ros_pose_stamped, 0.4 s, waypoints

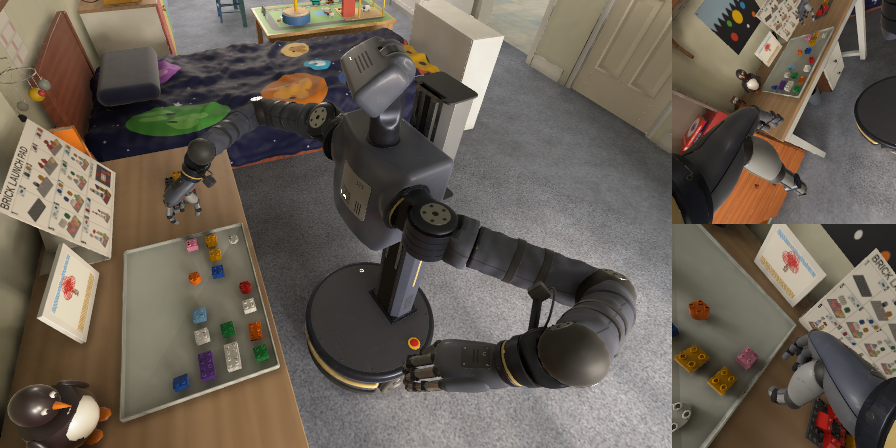R 519 -312 85, 0 0 -100, 100 6 0, 31, tips 15 15 124, 15 79 125, 6 44 74, -10 40 66, -21 39 60. L 223 470 284, 0 0 -100, -71 70 0, 96, tips 15 12 123, 21 -106 124, 4 -106 125, -13 -107 122, -28 -104 102. Base. Camera 499 571 902, -33 -58 -74, -88 48 2
right_pose: {position: {x: 0.5188, y: -0.3117, z: 0.0849}, orientation: {x: -0.687, y: -0.727, z: 0.002, w: 0.002}}
right_gripper: {position: 0.0313}
right_thumb: {thumb_x: 0.0152, thumb_y: 0.0148, thumb_z: 0.1239}
right_index: {index_x: 0.0149, index_y: 0.0787, index_z: 0.1251}
right_middle: {middle_x: 0.0065, middle_y: 0.0435, middle_z: 0.0741}
right_ring: {ring_x: -0.0096, ring_y: 0.0404, ring_z: 0.0657}
right_little: {little_x: -0.0210, little_y: 0.0388, little_z: 0.0595}
left_pose: {position: {x: 0.2225, y: 0.4700, z: 0.2840}, orientation: {x: -0.384, y: 0.923, z: -0.002, w: 0.000}}
left_gripper: {position: 0.0960}
left_thumb: {thumb_x: 0.0151, thumb_y: 0.0120, thumb_z: 0.1231}
left_index: {index_x: 0.0211, index_y: -0.1057, index_z: 0.1242}
left_middle: {middle_x: 0.0040, middle_y: -0.1062, middle_z: 0.1253}
left_ring: {ring_x: -0.0125, ring_y: -0.1069, ring_z: 0.1216}
left_little: {little_x: -0.0281, little_y: -0.1044, little_z: 0.1022}
base: {forward: 0.0000, left: 0.0000, turn_left: 0.000}

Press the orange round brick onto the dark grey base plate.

right_pose: {position: {x: 0.5296, y: -0.2591, z: 0.0853}, orientation: {x: -0.507, y: -0.862, z: 0.004, w: 0.001}}
right_gripper: {position: 0.0317}
right_thumb: {thumb_x: 0.0152, thumb_y: 0.0140, thumb_z: 0.1239}
right_index: {index_x: 0.0152, index_y: 0.0793, index_z: 0.1251}
right_middle: {middle_x: 0.0057, middle_y: 0.0437, middle_z: 0.0737}
right_ring: {ring_x: -0.0097, ring_y: 0.0405, ring_z: 0.0659}
right_little: {little_x: -0.0207, little_y: 0.0388, little_z: 0.0595}
left_pose: {position: {x: 0.2224, y: 0.4699, z: 0.2840}, orientation: {x: -0.384, y: 0.923, z: -0.002, w: 0.000}}
